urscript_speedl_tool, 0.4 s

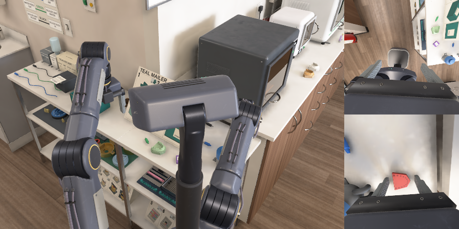R 324 1065 1132, 0 100 0, 72 0 70, 70. L -220 625 793, 0 100 0, 80 0 60, 110. Base. Camera 1937, 0 62 79, 100 1 0

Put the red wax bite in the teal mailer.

speedl(in_tool([0.001, -0.001, 0.002, 0.01, 0.00, 0.00]), a=5) # right
rq_move(186) # right
speedl(in_tool([-0.001, -0.001, 0.000, 0.00, 0.00, 0.00]), a=5) # left
rq_move(0) # left
set_base([0.000, 0.000, 0.000])
